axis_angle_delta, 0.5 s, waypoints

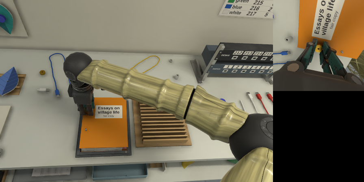R 538 261 877, 0 0 -100, -80 -60 0, 20. Camera 306 -67 1522, 53 29 -80, 60 -79 11

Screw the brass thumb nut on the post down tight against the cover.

position: 0.1 -0.1 0.1; rotation: 0.00 0.00 -1.00 11.2; gripper: 3.6
